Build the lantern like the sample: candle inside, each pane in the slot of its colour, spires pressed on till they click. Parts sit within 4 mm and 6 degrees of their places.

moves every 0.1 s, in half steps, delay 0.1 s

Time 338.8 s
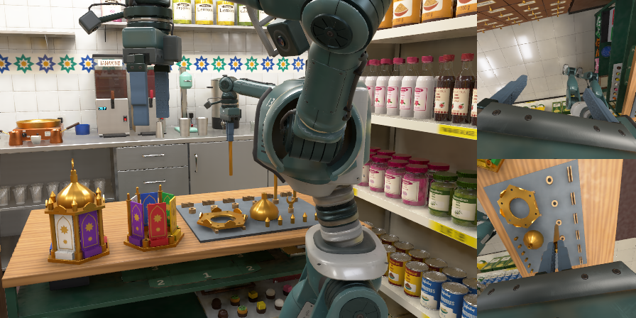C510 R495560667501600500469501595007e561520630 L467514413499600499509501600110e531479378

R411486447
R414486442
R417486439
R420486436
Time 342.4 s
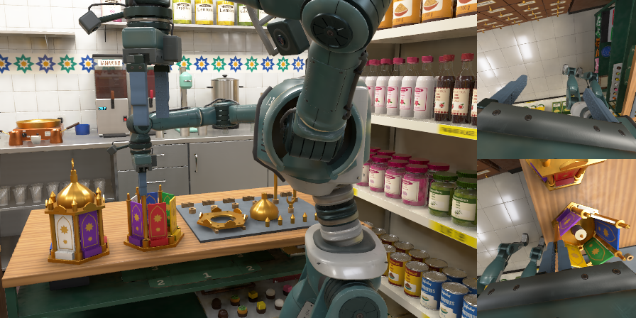C510 R430588573500600500469500595007e494530612 L467514413499600500509501600110e531479377

R500514500
R501514498
R500516500
R500516500
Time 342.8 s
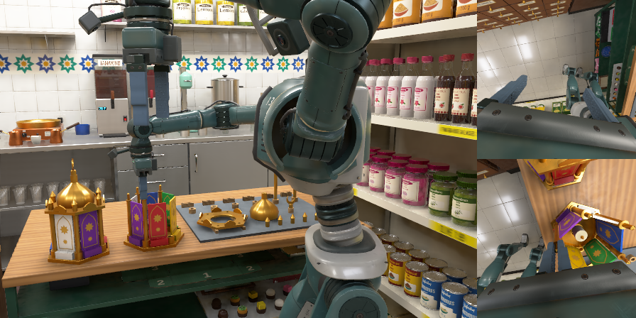C510 R430591573500600500470500595007e494531612 L467514413499600500509501600110e531479377

R500516500
R500514500
R500508500
hold
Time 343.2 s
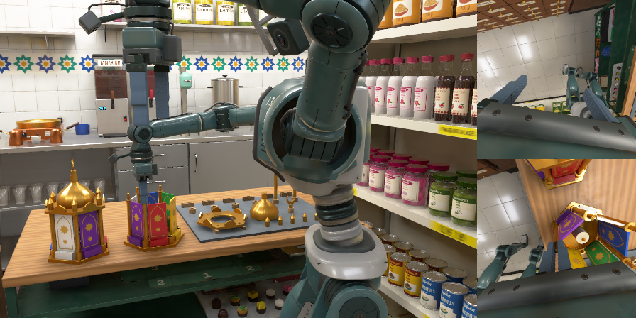C510 R430595573500600500470500595007e494533612 L467514413499600500509501600110e531479377

hold
R500500500500500500515
hold
hold
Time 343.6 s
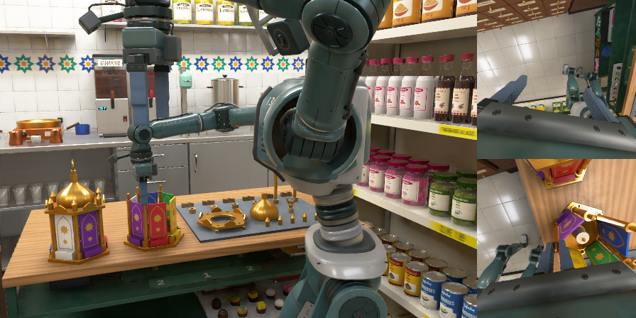C510 R430595573500600500470500595021e494533612 L467514413499600500509501600110e531479377

hold
hold
hold
hold
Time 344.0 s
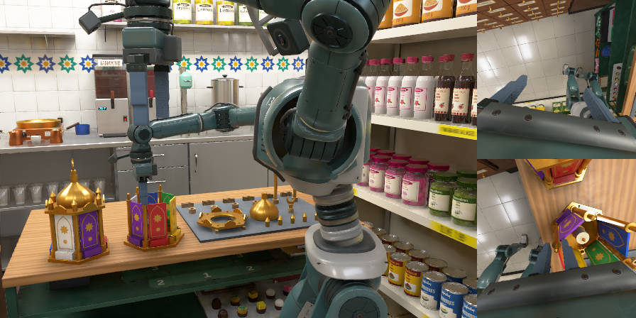C510 R430595573500600500470500595022e494533612 L467514413499600500509501600110e531479377

R500472500
R502446501
R512446509
R522460522500500500508
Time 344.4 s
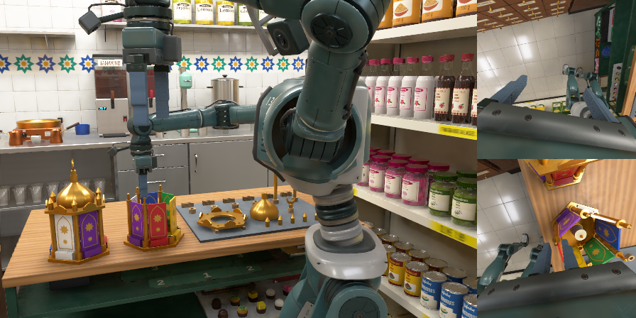C510 R431586574500600500470500595022e495530613 L467514413499600500509500600110e531479377

R538476539
R554486554
R567492564
R575496571
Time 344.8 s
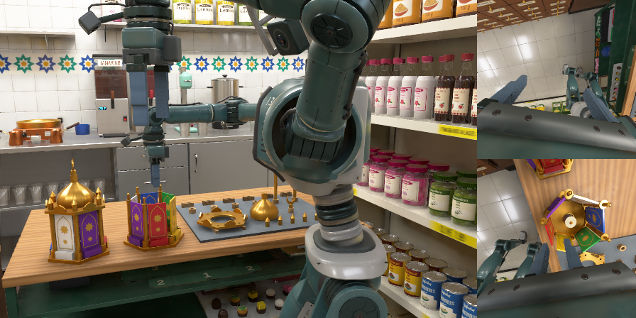C510 R440582583500600500470500595030e504528619 L467514413499600500509500600110e531479377

R577498576
R577498576
R578500574
R578500574
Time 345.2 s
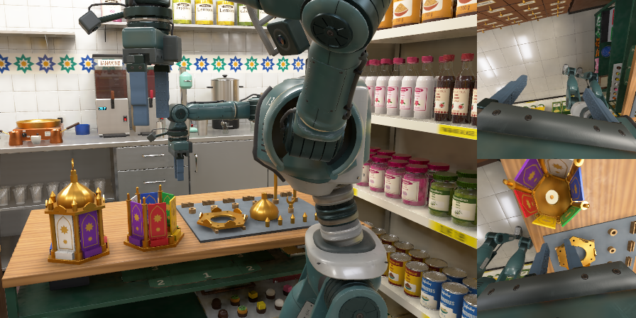C510 R457582600500600500470500595030e524527629 L467514413499600500509500600110e531479377

R578500574
R578502574
R575502575
R575502575e586492496
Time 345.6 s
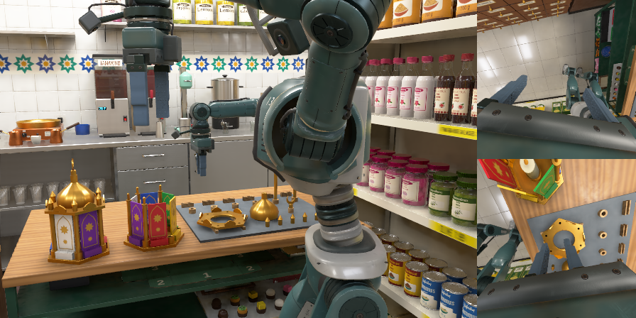C510 R475582617500600500470500595030e546525632 L467514413499600500509500600110e531479377

R578502574e584494490
R578502574e579498486
R577502576e572494482
R577504576
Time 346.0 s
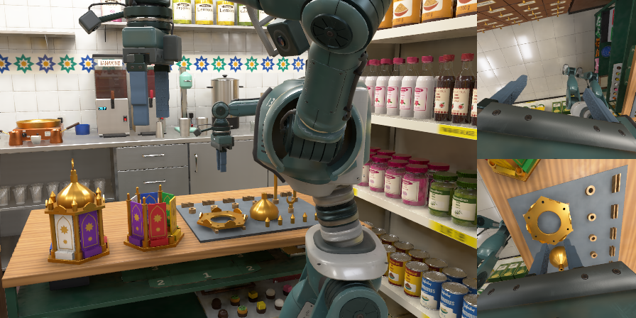C510 R492583634500600499470501595030e565523630 L467514413499600500509501600110e531479378

R578504574
R578504574
R575504575
R575504575
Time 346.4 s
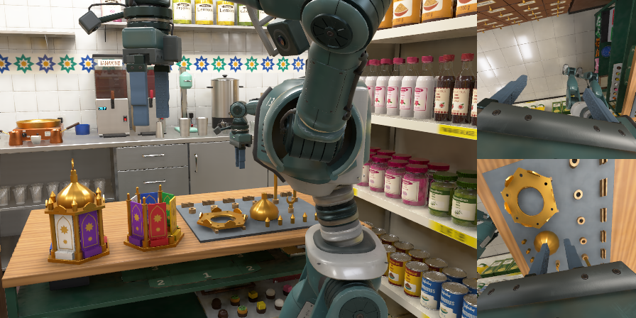C510 R511584653500600499470501595030e580521624 L467514413499600500509501600110e531479377

R578504574e530500484
R578504574e525506486
R576504574
R576506574
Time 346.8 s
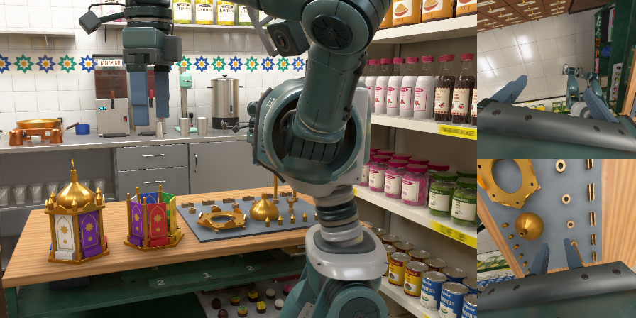C510 R527584667500600499470501595030e585521622 L467514413499600500509500600110e531479377

R571506570
R565506565
R549508550
R534508533502500501500
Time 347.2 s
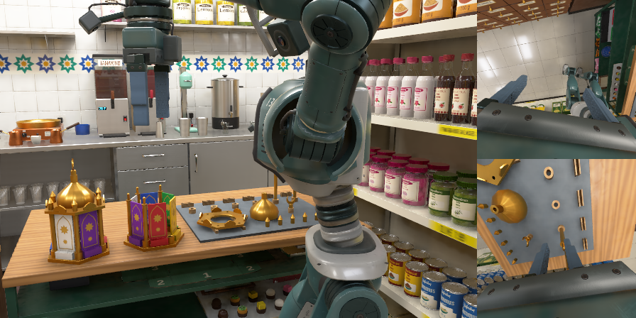C510 R542586682500600499470501595030e585521621 L467514413499600500509501600110e531479377

R517504517
hold
hold
R500500500
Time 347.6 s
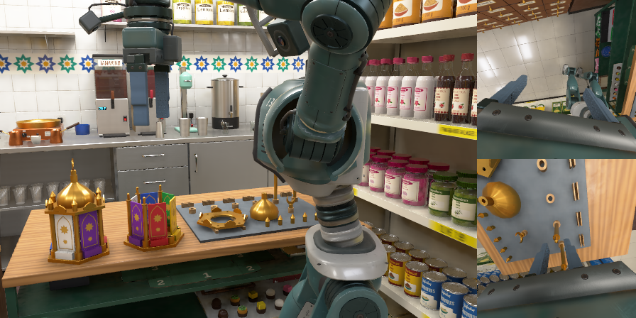C510 R545587685500600499470501595030e584522622 L467514413499600500509501600110e531479377

R500502500
R500512500
R498522499
R498530499
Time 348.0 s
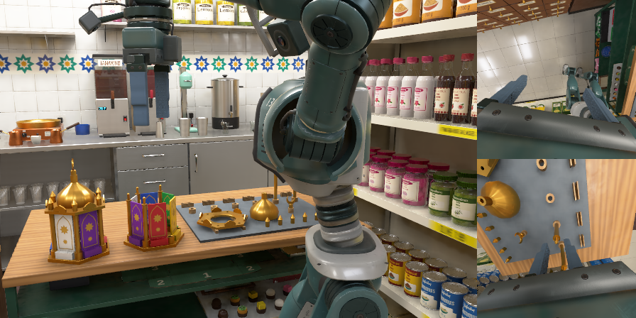C510 R545589685500600499470501595030e584522622 L467514413499600500509501600110e531479377

R500532500
R500526500
R500518500
R500510500
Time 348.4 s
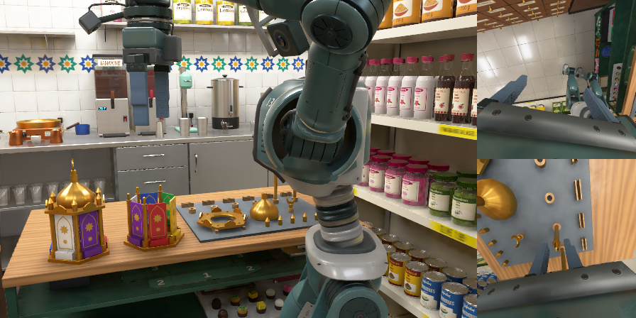C510 R545595685500600499470501595030e583524623 L467514413499600500509501600110e531479377

hold
hold
R500500500500498500470
hold
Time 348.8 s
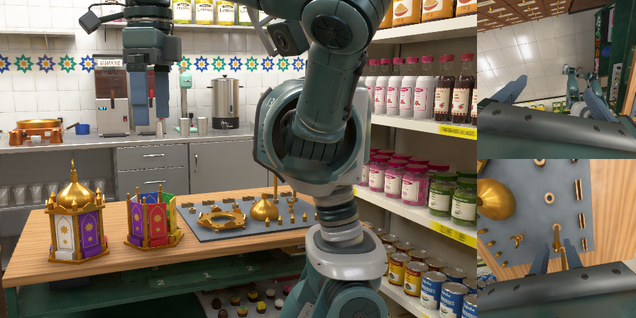C510 R545596685500600499470501595030e583524623 L467514413499600500509501600110e531479377

hold
hold
hold
hold
